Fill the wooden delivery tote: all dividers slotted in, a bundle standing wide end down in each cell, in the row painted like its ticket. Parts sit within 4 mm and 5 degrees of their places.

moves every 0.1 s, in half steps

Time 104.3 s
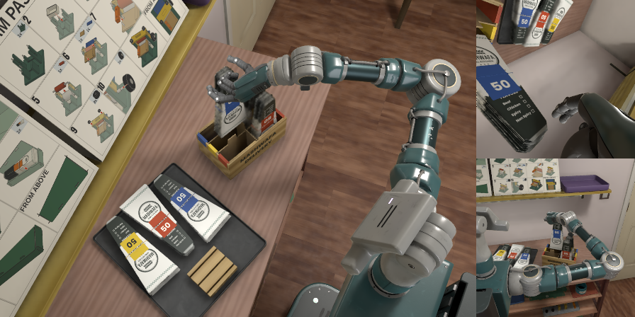C563 R480730427426521564445535424073t515503624i524591626m506591625r490540566l478539560e605730415

R504488502465518489500
R504490502465518489500
R506492504465518489500
R504494504465518489500
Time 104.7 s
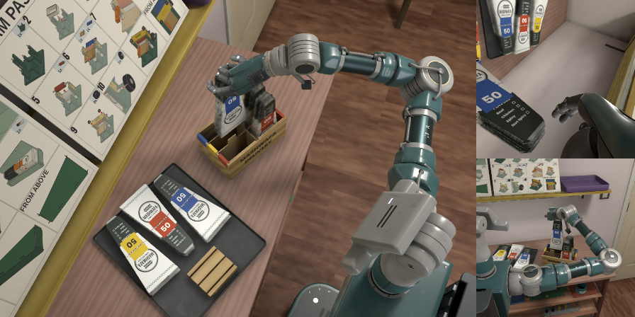C563 R481729429437543564437520425073t515503624i524591626m506591625r490540566l478539560e601728416

R504494504465516489500
R504496504465516489500
R504496506467516490500
R504498504469516490500
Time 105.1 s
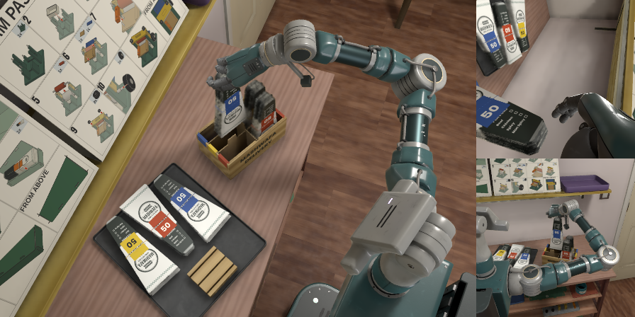C563 R482729430446560559431508428073t515503624i524591626m506591625r490540566l478539560e596727417

R504498502474514492500
R504500500484508495500
R502498498
hold
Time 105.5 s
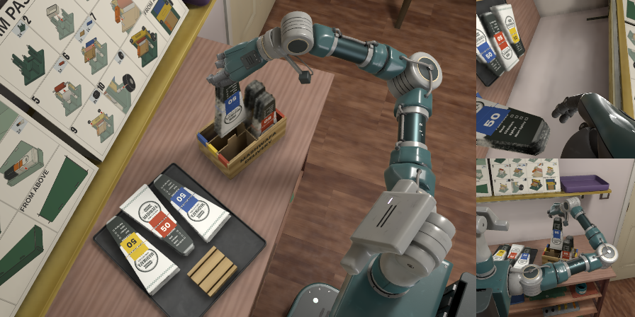C563 R483730431454572552426501433073t515503624i524591626m506591625r490540566l478539560e594726417

hold
R500516496502502502500t500503500i500498500m500497500
R498534496502504502500t500506500i500496500m500495500
R500548496502504502500m500495500
